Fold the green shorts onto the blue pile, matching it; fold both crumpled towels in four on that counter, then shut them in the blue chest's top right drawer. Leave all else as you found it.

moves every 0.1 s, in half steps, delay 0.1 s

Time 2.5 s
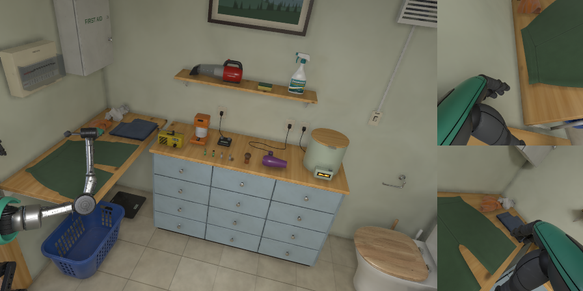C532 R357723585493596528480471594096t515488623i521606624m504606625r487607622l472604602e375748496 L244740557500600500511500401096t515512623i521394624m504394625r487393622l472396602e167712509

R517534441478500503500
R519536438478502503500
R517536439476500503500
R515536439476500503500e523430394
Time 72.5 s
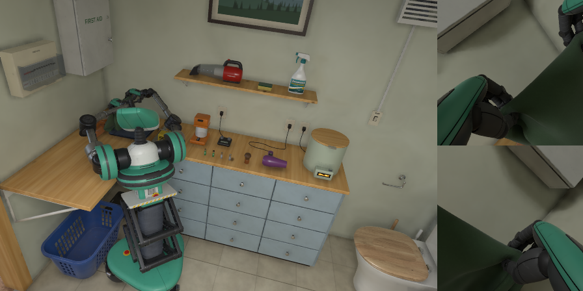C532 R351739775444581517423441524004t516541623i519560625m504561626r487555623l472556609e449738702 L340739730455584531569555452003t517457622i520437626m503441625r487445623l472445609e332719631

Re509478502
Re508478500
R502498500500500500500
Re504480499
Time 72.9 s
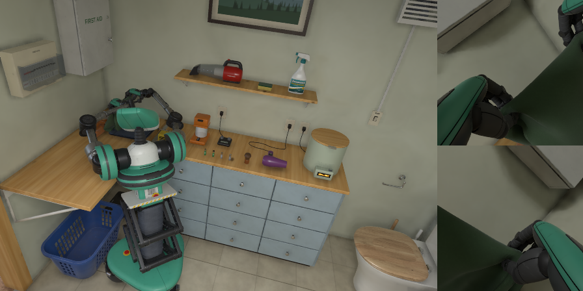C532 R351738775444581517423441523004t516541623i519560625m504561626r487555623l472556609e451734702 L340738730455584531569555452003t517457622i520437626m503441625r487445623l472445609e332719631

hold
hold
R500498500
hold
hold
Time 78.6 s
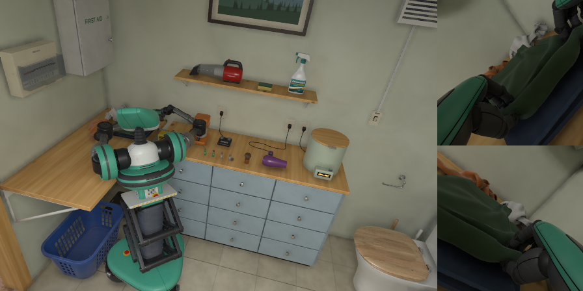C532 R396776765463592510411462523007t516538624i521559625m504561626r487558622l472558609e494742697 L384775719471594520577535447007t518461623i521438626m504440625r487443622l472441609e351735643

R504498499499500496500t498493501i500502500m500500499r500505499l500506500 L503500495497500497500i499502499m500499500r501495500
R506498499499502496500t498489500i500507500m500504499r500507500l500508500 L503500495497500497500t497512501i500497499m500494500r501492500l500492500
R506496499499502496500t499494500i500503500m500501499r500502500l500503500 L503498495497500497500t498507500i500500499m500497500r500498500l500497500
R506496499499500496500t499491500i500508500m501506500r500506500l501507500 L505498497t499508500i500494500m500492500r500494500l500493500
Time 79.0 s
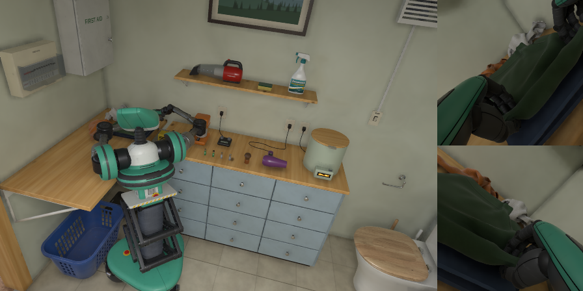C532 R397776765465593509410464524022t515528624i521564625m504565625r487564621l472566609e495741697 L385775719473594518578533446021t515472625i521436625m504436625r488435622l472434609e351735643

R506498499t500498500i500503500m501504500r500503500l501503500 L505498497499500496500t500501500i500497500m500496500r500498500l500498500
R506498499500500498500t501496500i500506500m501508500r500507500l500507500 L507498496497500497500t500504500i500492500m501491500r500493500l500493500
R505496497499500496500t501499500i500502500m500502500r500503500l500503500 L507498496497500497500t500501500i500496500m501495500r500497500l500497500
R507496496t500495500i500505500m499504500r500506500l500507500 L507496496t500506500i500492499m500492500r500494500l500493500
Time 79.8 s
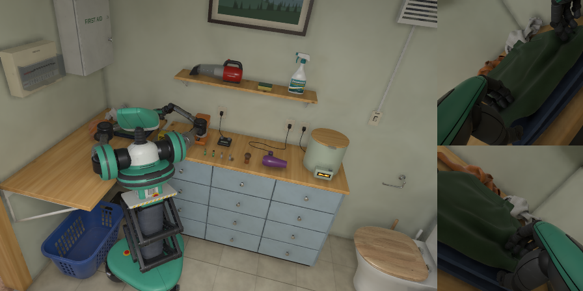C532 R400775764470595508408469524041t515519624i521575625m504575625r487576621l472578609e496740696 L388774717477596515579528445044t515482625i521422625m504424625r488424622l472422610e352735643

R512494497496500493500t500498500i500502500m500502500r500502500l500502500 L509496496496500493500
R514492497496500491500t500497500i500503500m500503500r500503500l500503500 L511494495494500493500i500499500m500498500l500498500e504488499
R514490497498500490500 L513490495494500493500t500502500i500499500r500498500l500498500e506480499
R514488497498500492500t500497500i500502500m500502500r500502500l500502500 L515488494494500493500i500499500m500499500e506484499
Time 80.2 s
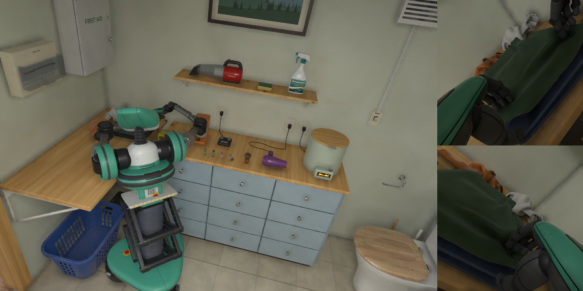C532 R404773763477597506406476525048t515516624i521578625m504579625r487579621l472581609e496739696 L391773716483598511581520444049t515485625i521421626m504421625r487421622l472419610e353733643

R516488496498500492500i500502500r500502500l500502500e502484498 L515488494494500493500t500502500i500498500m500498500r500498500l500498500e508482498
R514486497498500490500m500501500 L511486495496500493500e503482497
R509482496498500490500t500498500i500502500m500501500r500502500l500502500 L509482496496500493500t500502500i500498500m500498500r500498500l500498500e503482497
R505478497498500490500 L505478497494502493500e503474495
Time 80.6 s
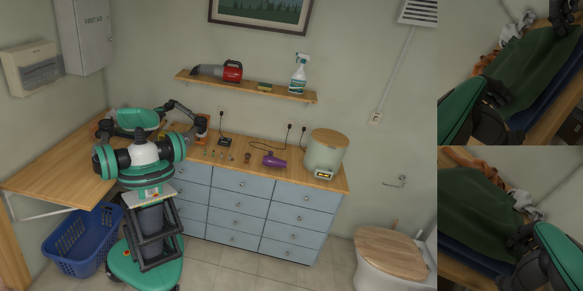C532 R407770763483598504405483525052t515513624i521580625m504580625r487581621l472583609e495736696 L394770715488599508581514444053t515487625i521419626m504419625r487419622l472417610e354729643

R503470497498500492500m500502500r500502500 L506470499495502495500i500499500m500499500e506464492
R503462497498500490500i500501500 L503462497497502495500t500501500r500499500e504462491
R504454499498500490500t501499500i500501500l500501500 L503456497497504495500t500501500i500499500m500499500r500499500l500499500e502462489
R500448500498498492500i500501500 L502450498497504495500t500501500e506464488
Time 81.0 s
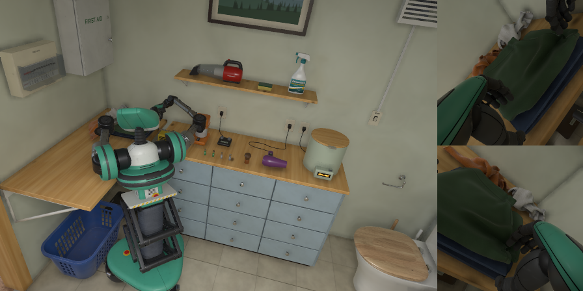C532 R408762762489599503404489526054t515513624i521581625m504582625r487582621l472584609e493732697 L395762715492600506581510442054t515488625i521419626m504418625r487418622l472416610e355721641

R500452500496500491500t500498500i500501500m500501500r500501500l500501500 L502452498497504495500t500501500i500499500m500499500r500499500e504468489
R498452498498500490500i500501500 L498452498495506495500t500501500i500499500m500499500e500462484
R495456497498500490500i500501500m500501500r500501500l500501500 L493454495494510493500t500502500i500499500m500499500r500499500l500499500e494462483
R493454497498500490500t500499500i500501500 L487454495494512491500i500499500m500499500r500499500e486468483
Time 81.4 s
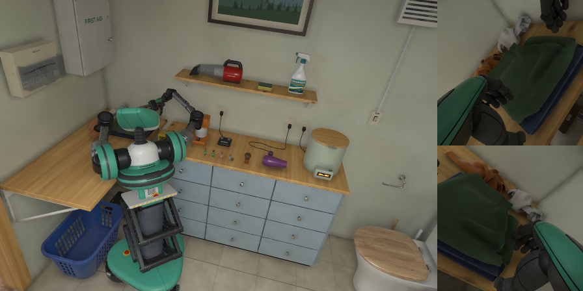C532 R407751762497600500403497526057t515511624i521583625m504583625r487583621l472586609e487726698 L394751714498600502577503436057t515489625i521418626m504417625r487417622l472414610e355713637

R489454496498500490500t500499500i500501500m500501500r500501500 L483454496492514492500i500499500m500499500r500499500e483472481
R485454495498500490500 L478454495492514494500r500499500
R485454495498500490500t500499500i500501500m500501500r500501500l501501500 L474452494494512493500t500501500i500499500m500499500r500499500l500499500e480480484
R483454496497500488500 L470454495494512491500r500499500e478482483
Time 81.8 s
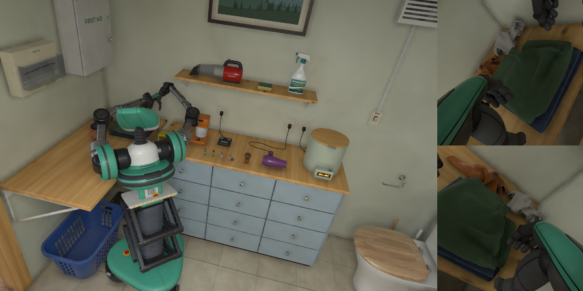C532 R405742761503600499403504526058t515510624i521583625m504584625r487584621l472586609e478721699 L390742713502600497571496430059t515490625i521417626m504416625r487416622l472414610e351708634

R483456496498500490500 L470456495494512493500e481480482
R487472497499500494500 L480472494e491484488
L495490497498502498500e499494496
hold
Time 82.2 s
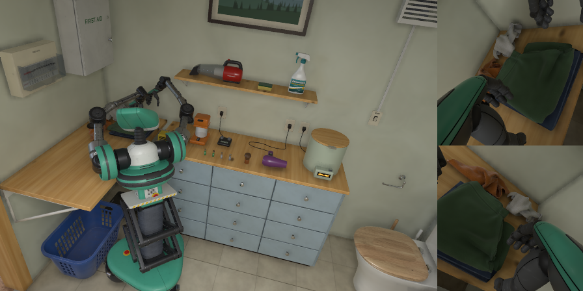C532 R402736761508600498404509526059t515510624i521584625m504584625r487584621l473587609e471717698 L386736712506600493567491426060t515491625i521416626m504416625r487415622l472413610e348705631

hold
hold
hold
L498500498
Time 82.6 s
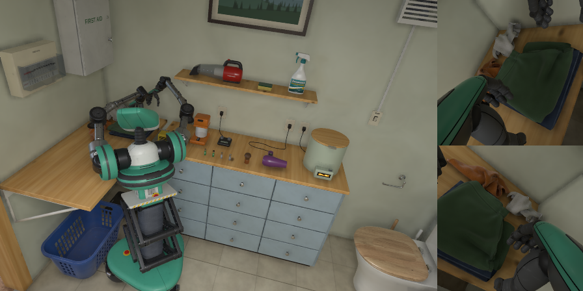C532 R403736761508600498404509526059t515510624i521584625m504584625r487584621l473587609e471717698 L386736712506600493567491426060t515491625i521416626m504416625r487415622l472413610e348705631

hold
R500500500
L500500500
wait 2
R497498478500498502500 L472510494
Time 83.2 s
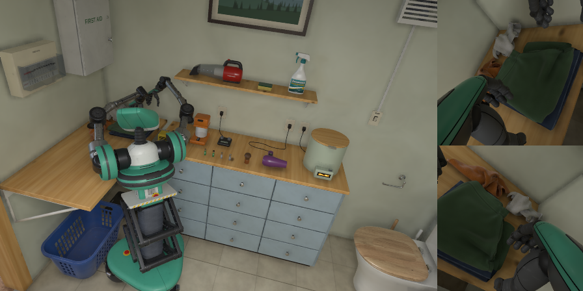C532 R403736761508600498404509526059t515510624i521584625m504584625r487584621l473587609e471717698 L386736712506600493567491426060t515491625i521416626m504416625r487415622l472413610e348705631

R495496458501496506500 L444520490502498502500
R495496450502498508500 L434522489
R495496450502498508500 L436522490500498502500
R495496452502496508500 L436522490500498502500e453506476
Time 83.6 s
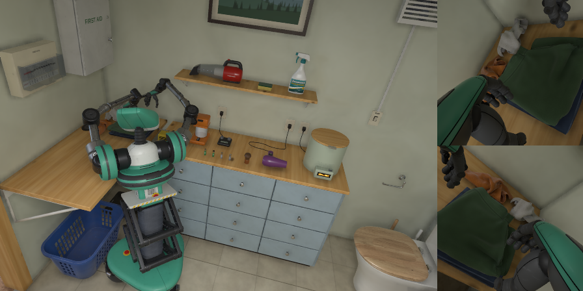C532 R401736751504600499403504524059t515510624i521584625m504584625r487584621l473587609e481718697 L373741710505600494568493427060t515491625i521416626m504416625r487415622l472413610e337708627

R496496454499496506500 L436522490502498502500
R495496452499498506500 L436522490502498502500
R495498452500498508500 L436524490500498502500
R495498452502496508500 L434522490500496502500
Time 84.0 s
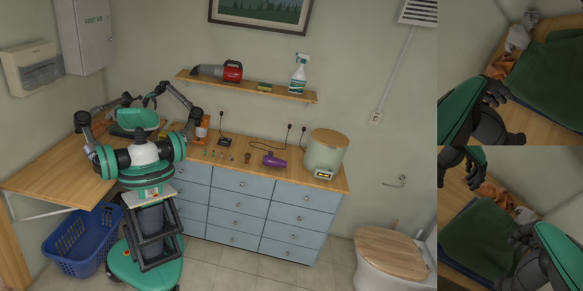C532 R400736740497600500402497521059t515510624i521584625m504584625r487584621l473587609e489720695 L357747707504600496569495428060t515491625i521416626m504416625r487415622l472413610e327710622

R496498454501496506500e526502490 L436522490
R495496452499498506500e526500488 L436522490502498502500
R495496452500498508500 L436522490e467512473
R495496452500496508500 L436524490500498502500e469512470
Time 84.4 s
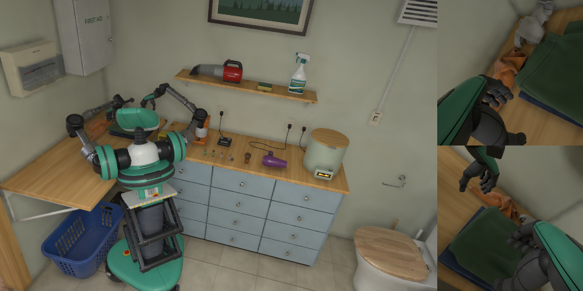C532 R398735729492600501402492519059t515510624i521584625m504584625r487584621l473587609e495721693 L343752705503600497571496429060t515491625i521416626m504416625r487415622l472413610e318714615

R493496452501496506500 L436522490500498502500e471512472
R495498452501498506500 L436524490502498502500
R496498454500498508500 L436522490502498502500
R496498454500496508500 L436522490502498502500
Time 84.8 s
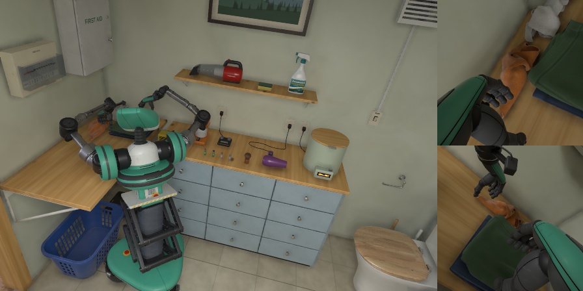C532 R397735719487599502402486517059t515510624i521584625m504584625r487584621l473587609e500723691 L329757703502600498572498430060t515491625i521416626m504416625r487415622l472413610e312717609

R495498452501496506500 L436522490
R495496452501496506500 L436522490500498502500
R495496452499498506500 L436522490500496502500e484508475
R495498452499498506500 L436524490502496502500
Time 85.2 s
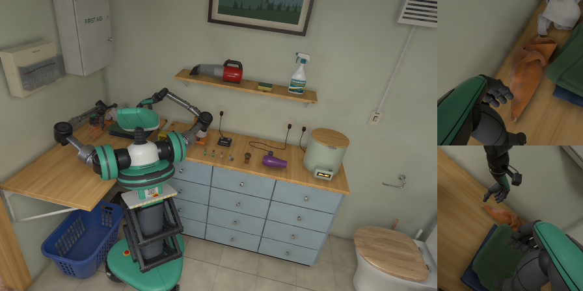C532 R396734710483598502403482515059t515510624i521584625m504584625r487584621l473587609e503724689 L316762701501600499573498432060t515491625i521416626m504416625r487415622l472413610e307721604

R494498456502496508500 L441520491
R496498474 L464514494
R498498492 L489502498500500502500
R502500500
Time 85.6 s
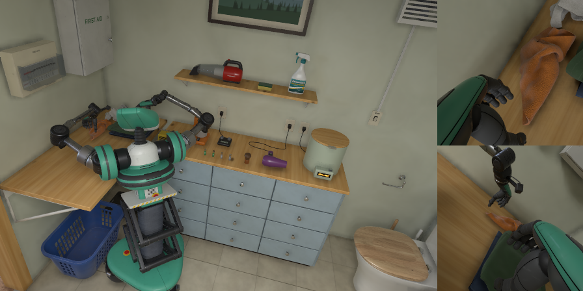C532 R395734704479598503403479513059t515510624i521584625m504584625r487584621l473587609e505725688 L308765700500600500573499432060t515491625i521416626m504416625r487415622l472413610e305723600

L502498500
hold
hold
L493512504500492500500t500498500i500501500m500501500r500501500l501501500
L487526507500484500500t501493500i500504500m500502500r500502500l501502500
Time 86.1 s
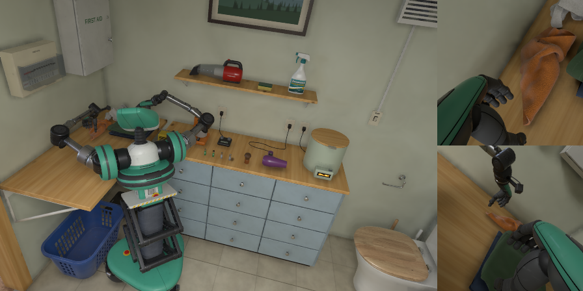C532 R395734704479598503403479513059t515510624i521584625m504584625r487584621l473587609e505725688 L307766700500600500575500434059t515490625i521416626m504416625r487415622l472413610e305723601

L487532507500482500500t500499500i500501500m500501500
L487530505500482500500t500493500i500504500m500503500r500502500l500502500
L489528505502482500500t500501500i499500500m500501500
L491526504500482500500t500500499i500501500m500502500r500502500
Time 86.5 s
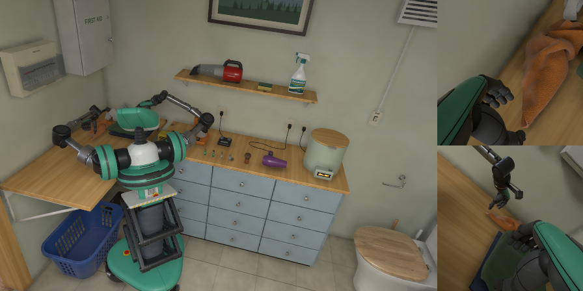C532 R395734704479598503403479513059t515510624i521584625m504584625r487584621l473587609e505725688 L305772702500600500583500443051t515485625i521420626m504418625r487418622l473416610e306725604

L492526502500482500500t500502500l500501500
L496524501500482502500
L498524500
L500522500500496500500e500504502
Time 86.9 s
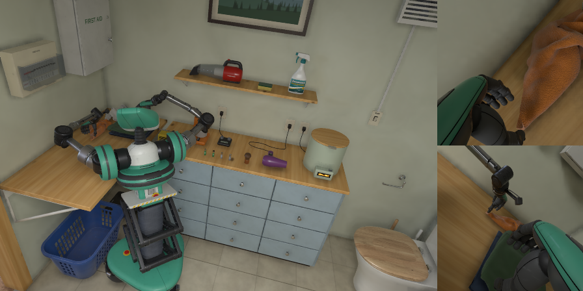C532 R395734704479598503403479513059t515510624i521584625m504584625r487584621l473587609e505725688 L303778702500600500589500455052t515487625i521420626m504420625r487419622l473417610e307727607

L500520500e500502502
L502518500e500502500
L502518500
L500518500
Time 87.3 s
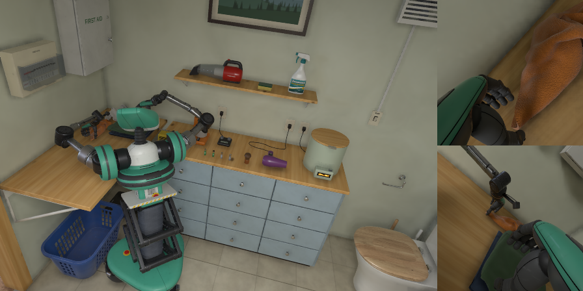C532 R395734704479598503403479513059t515510624i521584625m504584625r487584621l473587609e505725688 L303783702500600500590500455052t515487625i521420626m504420625r487419622l473417610e307728607

L500518500
L500514500
L500508500
hold
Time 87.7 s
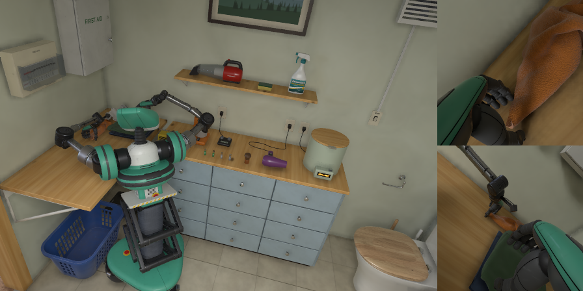C532 R395734704479598503403479513059t515510624i521584625m504584625r487584621l473587609e505725688 L303786702500600500590500455052t515487625i521420626m504420625r487419622l473417610e307729608

hold
hold
Li500501500r500504500l500504500
Lt501492499i500505500m500502500r500506500l500506500
Lt501484498i500509499m500504499
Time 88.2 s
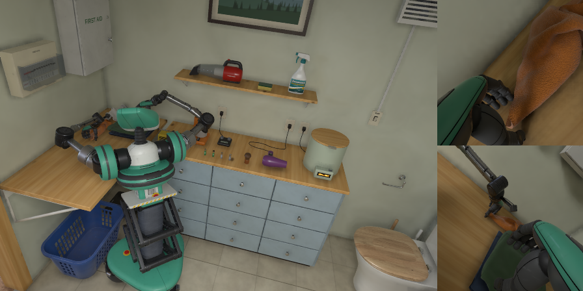C532 R395734704479598503403479513059t515510624i521584625m504584625r487584621l473587609e505725688 L303786702500600500590500455051t515486625i521421626m504420625r487423622l473421610e307729608

Lt501479496i499512498m500506499r500504500l500503500
Lt501483496i499512498m500507499r500505500l500504500
Lt501489498i500509499m500507500r500506500l500506500
Lt500493498i500507499m500507499r500506500l500506500
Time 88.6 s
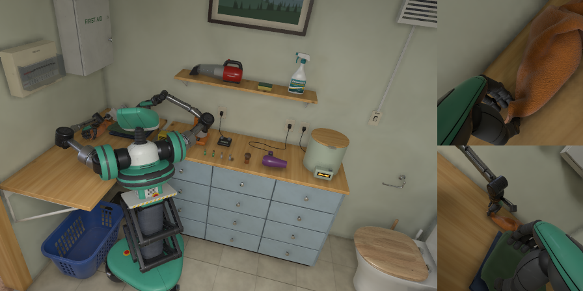C532 R395734704479598503403479513059t515510624i521584625m504584625r487584621l473587609e505725688 L303786702500600500590500455016t517463621i521435624m504429624r487430622l473428610e307730608

Lt500495500m500506500r500505500l500506500
Lt500495499i500505499m500506499r500505500l500505500
Lt500495499i500505500r500504500l500505500
Lt500495499i500505500m500504500r500504500l500504500
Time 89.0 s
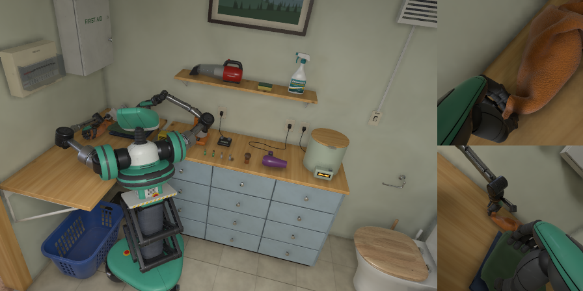C532 R395734704479598503403479513059t515510624i521584625m504584625r487584621l473587609e505725688 L303786702500600500589500455005t517458620i521440623m504436623r487436622l473434610e307730608

Lt500495499i500505499m500504500r500504500l500504500
Lt500495499i500505499m500504500r500504500l500503500
Lt500494498i500506499m500503500r500504500l500503500
Lt500494498i500507499m500503500r500503500l500503500
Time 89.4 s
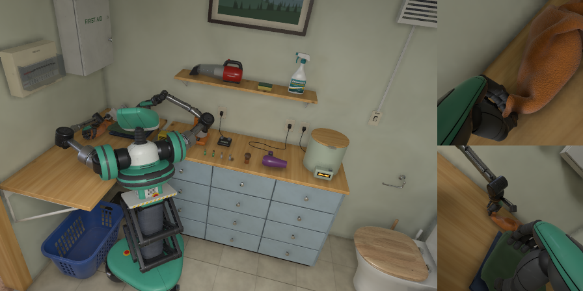C532 R395734704479598503403479513059t515510624i521584625m504584625r487584621l473587609e505725688 L303786702500600500590500455002t517457621i521441624m504440624r487440622l473438610e307729608

Lt500493498i500507498m500503500r500503500
Lt500492497i500508497m500503499l500503500
Lt500491497m500503499r500502500
Li499509497m500503499r500502500
hold
Ll500501500
Lt500491496m500503499
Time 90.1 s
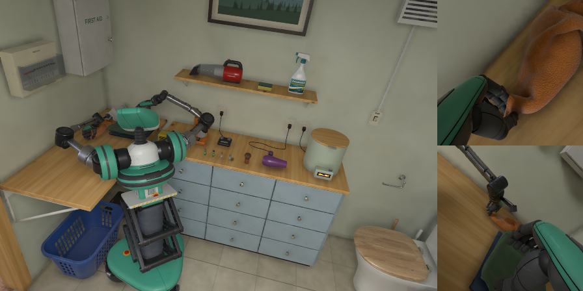C532 R395734704479598503403479513059t515510624i521584625m504584625r487584621l473587609e505725688 L303786702500600500589500455000t517457621i520441625m504442624r487445622l473443610e307729608

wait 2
L496492499
L491484498
L489476498r500501500
L489472498
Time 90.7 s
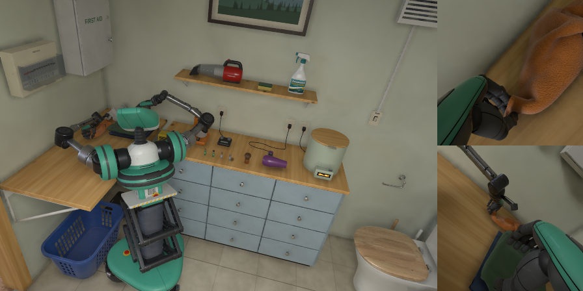C532 R395734704479598503403479513059t515510624i521584625m504584625r487584621l473587609e505725688 L302782702500600500589500455000t516457621i520441625m504442624r487445622l473443610e307729607

L491470498
L495468497500502500500
L499466496503508503500l500501500
L501462496506512509500
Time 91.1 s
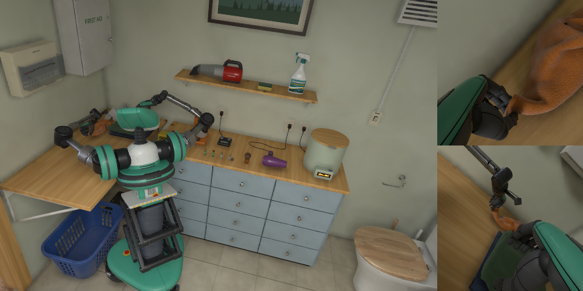C532 R395734704479598503403479513059t515510624i521584625m504584625r487584621l473587609e505725688 L301776702499600501588501453000t517457621i520441625m504442624r487446622l473443610e306727605

L501458494506514509500m500503499e495478477
L501454494506516509500i500510497
L500452492506516509500
L500450492506516509500t500490497
